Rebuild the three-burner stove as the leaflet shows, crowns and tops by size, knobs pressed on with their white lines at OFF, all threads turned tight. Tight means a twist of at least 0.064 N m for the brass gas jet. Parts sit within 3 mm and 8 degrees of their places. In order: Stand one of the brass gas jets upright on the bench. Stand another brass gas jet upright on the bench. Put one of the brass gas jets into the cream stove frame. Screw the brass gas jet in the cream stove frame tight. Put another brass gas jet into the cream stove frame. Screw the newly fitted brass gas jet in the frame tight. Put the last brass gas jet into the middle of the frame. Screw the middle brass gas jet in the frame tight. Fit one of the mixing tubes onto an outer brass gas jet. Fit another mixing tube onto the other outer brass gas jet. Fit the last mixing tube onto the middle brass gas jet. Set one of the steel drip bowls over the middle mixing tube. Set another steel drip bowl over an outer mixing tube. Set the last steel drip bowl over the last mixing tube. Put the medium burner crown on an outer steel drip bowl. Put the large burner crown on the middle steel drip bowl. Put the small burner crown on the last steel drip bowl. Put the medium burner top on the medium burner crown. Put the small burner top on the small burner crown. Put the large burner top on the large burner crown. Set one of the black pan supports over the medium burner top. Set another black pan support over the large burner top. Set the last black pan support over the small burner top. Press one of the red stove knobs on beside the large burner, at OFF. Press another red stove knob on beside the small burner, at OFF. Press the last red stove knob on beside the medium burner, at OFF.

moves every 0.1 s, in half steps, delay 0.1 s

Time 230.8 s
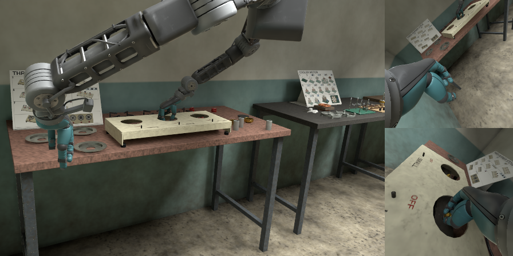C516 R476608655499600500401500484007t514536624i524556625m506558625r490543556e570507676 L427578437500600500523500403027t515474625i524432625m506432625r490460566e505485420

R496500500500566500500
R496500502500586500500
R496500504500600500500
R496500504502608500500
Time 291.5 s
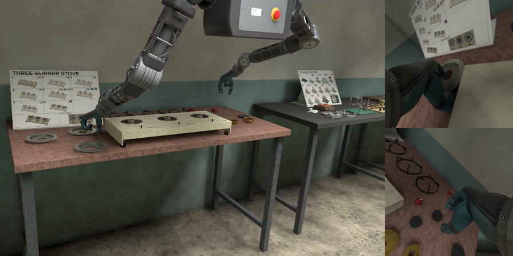C516 R555578734500600500426500568045t515517624i524576626m506577626r490540566e645494676 L387622626488599504593512465026t516482607i516425607m506457574r490460566e461536547

hold
L500502498
Lt501495500i501505500
hold
hold
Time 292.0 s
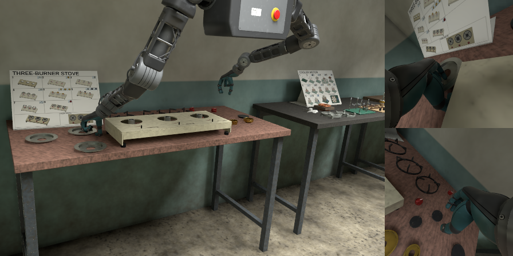C516 R555578734500600500426500568045t515517624i524576626m506577626r490540566e645494676 L387623626489599505593512465025t516481606i517426607m506457574r490460566e461536548

Li500504500
Li500504500
Li500504500
Lt500497500i500504500
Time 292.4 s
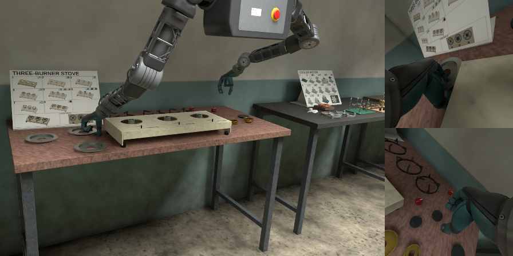C516 R555578734500600500426500568045t515517624i524576626m506577626r490540566e645494676 L387623626488599504593512465018t517477606i517432607m506457574r490460566e461536548

Lt500496500i500504500
Lt500496500i500504500
Lt500496500i500505500
Lt500497500
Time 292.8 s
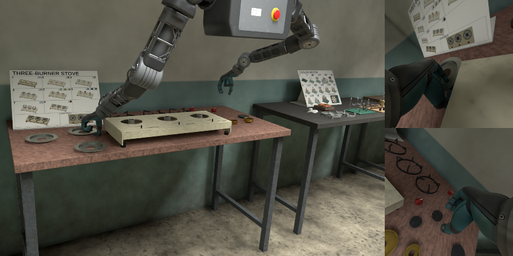C516 R555578734500600500426500568045t515517624i524576626m506577626r490540566e645494676 L387623626488599504593512465012t517473606i518436607m506457574r490460566e461536548

Lt500497500i500505500
Lt500497500i500505500
Lt500501500i500501500
Lt501494497i501506496m500500499r500500498
L500502500498500500500t502486493i503512492m500500497r500500497
L500500500500498502500t503481490i504517489
